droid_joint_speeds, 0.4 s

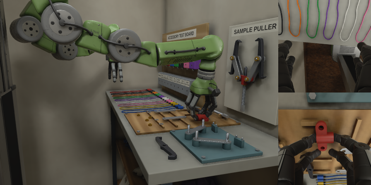R joints 1 21 39 36 153 117 -36, 612 -152 25, 0 20 -98, -100 5 1, 26, tips 19 -20 147, 18 21 147, -18 16 147, -18 -16 147. L joints 27 -36 87 63 64 -152 127, 393 355 119, 0 0 -100, 0 -100 0, 126, tips 18 74 147, 18 -74 147, -18 -74 147, -18 74 147. Torso joints 774. Base. Camera 153 -828 259, 30 94 -18, 95 -31 -1

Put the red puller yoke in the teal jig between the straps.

[0.00, -0.03, 0.09, 0.01, -0.06, 0.11, -0.05, 0.95, 0.000, 0.018, -0.004, 0.000, -0.025, -0.006, 0.000, -0.014, -0.006, 0.000, 0.012, -0.007, 0.00, 0.00, 0.00, 0.00, 0.00, 0.00, 0.00, 0.00, 0.000, 0.000, 0.000, 0.000, 0.000, 0.000, 0.000, 0.000, 0.000, 0.000, 0.000, 0.000, 0.000, 0.000, 0.000, 0.000]
